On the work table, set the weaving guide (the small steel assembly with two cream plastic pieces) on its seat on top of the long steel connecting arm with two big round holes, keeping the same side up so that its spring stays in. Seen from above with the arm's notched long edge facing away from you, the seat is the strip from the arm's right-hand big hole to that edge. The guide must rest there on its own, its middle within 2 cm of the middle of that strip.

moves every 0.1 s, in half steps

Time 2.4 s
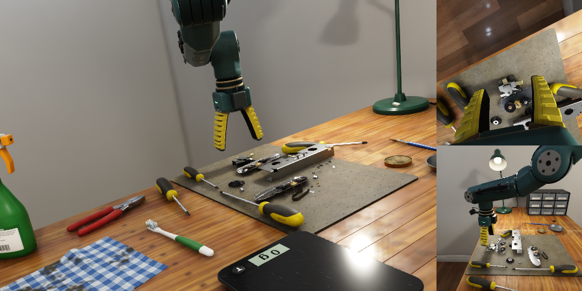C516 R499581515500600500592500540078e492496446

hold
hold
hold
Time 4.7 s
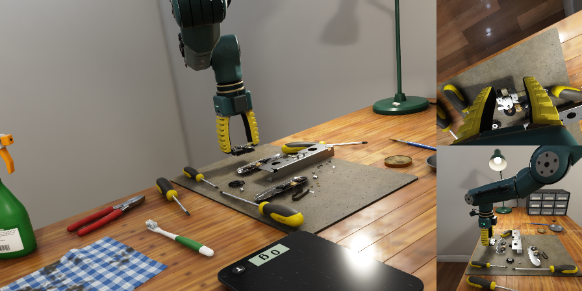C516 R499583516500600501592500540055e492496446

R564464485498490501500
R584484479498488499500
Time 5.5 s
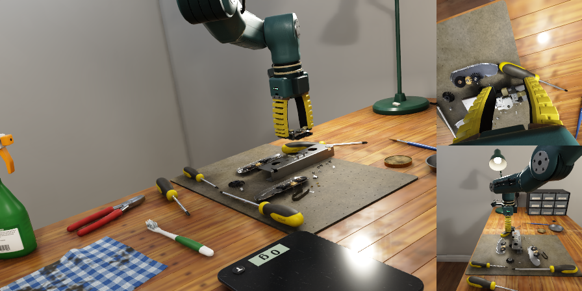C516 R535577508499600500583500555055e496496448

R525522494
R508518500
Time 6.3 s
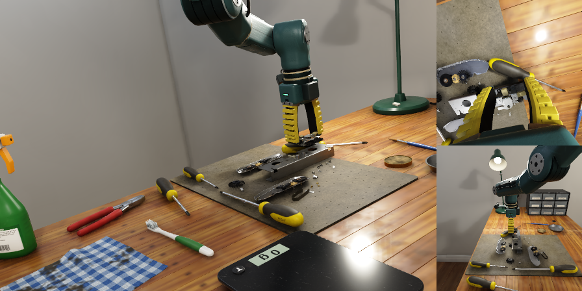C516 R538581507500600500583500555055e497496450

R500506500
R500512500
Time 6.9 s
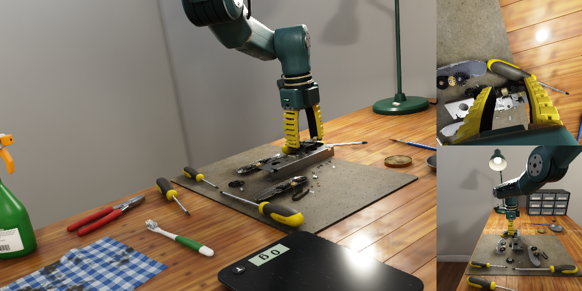C516 R538584507500600500583500555055e498497451

R500502500
hold
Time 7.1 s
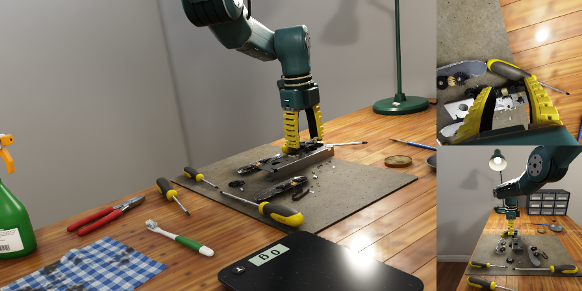C516 R538584507500600500583500555055e498497451

hold
hold
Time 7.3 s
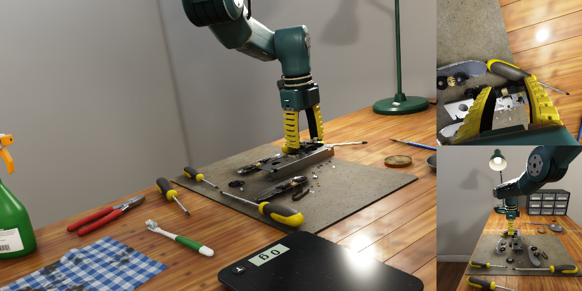C516 R538585507500600500583500555055e498497451

hold
R500500500500500500518
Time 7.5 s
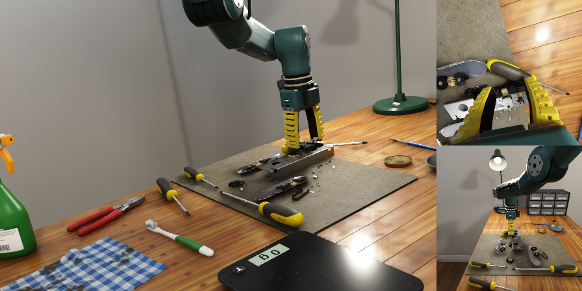C516 R538585507500600500583500555055e498497451

hold
hold
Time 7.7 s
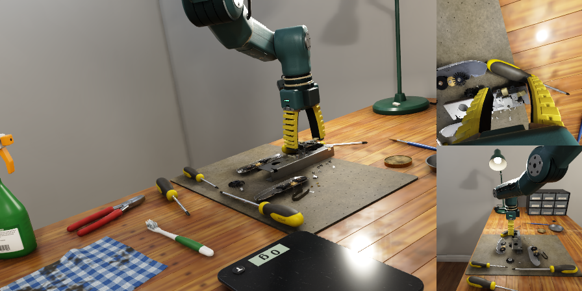C516 R538585507500600500583500555066e498497451

hold
R500494500
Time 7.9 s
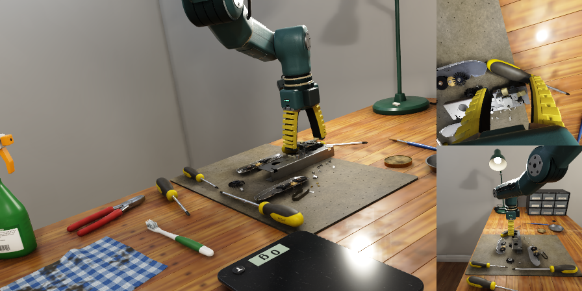C516 R538584507500600500583500555072e498497451

R498478501
R500456500
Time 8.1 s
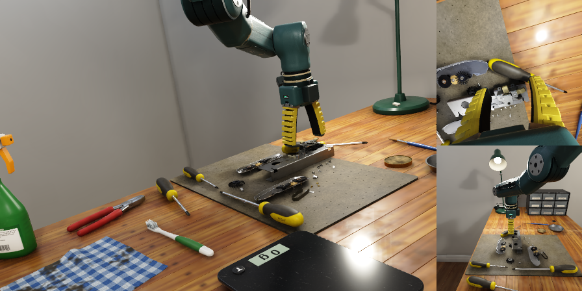C516 R538581507500600500583500555072e498497451

R500430500
R500412500
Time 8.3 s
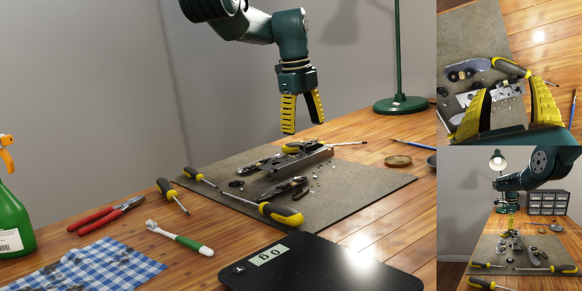C516 R538573507500600500583499555072e497495448

R500404500
R500414500
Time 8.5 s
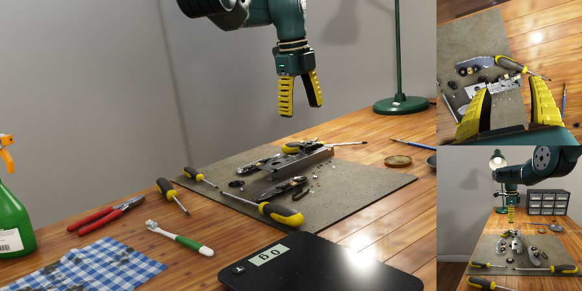C516 R538562507501600501583499555072e496493446

R500446500
R500476500
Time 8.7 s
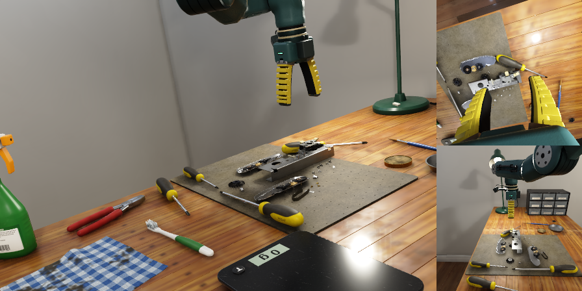C516 R538558507500600500583500555072e495492446

R500492500
hold
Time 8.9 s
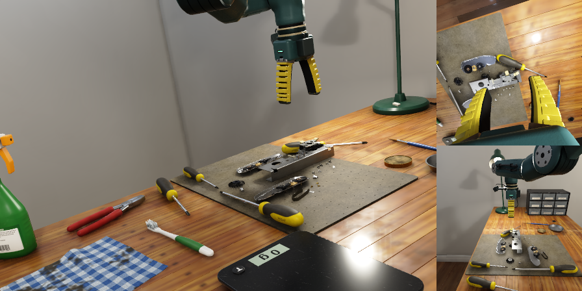C516 R538557507500600500583500555072e496492446

hold
hold
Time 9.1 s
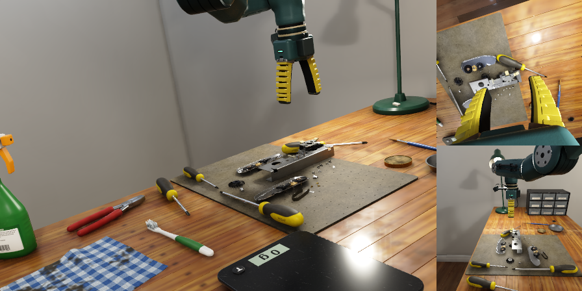C516 R538557507500600500583500555072e496492446

hold
hold
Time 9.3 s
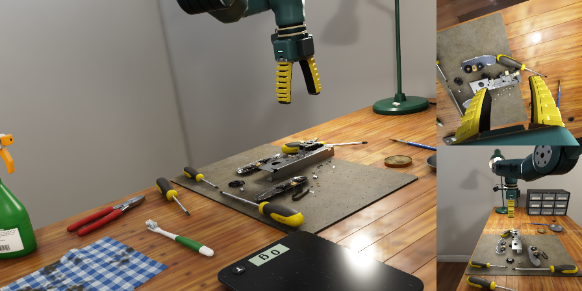C516 R538557507500600500583500555072e496492446

hold
hold
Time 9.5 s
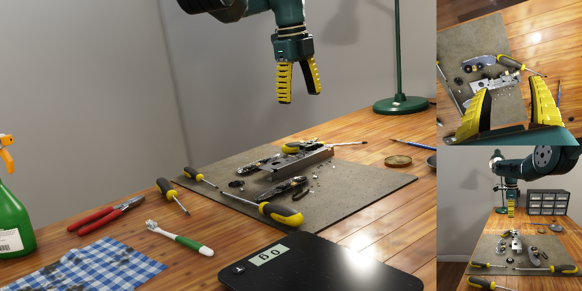C516 R538557507500600500583500555072e496492446

done
